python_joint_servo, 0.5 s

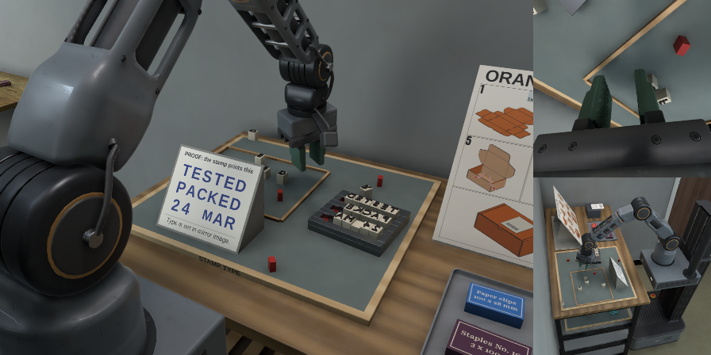R joints 1 38 93 0 42 -59, 584 -7 79, 13 0 -99, -84 53 -10, 29. Torso joints 513. Base. Camera -141 -353 469, 75 45 -47, 52 -86 0
arm.servo_j([0.015, 0.671, 1.617, 0.009, 0.728, -1.038])
arm.gripper.move(0.029)
torso.move(0.513)
base.move(0.000, 0.000, 0.000)

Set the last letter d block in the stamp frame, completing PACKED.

arm.servo_j([-0.204, 0.859, 1.285, -0.075, 0.716, -0.213])
